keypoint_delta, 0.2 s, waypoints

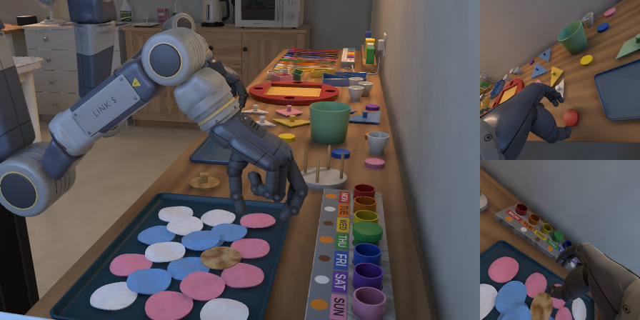R 30 302 631, 0 100 0, 98 0 -21, 48, tips 15 16 125, 23 78 125, 6 78 125, -10 41 66, -21 39 60. L -40 331 1294, 0 100 0, -99 0 -14, 50, tips 15 -14 124, 24 -80 126, 6 -80 125, -10 -41 66, -21 -39 59. Base. Camera 384, 0 35 94, 100 1 0

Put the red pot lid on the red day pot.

R500500500495500500504500499t500500500i500500500m500500500l500500500 L500519500495499500504499501t500500500i500500500m500500500r500500499l500500499 B500500500
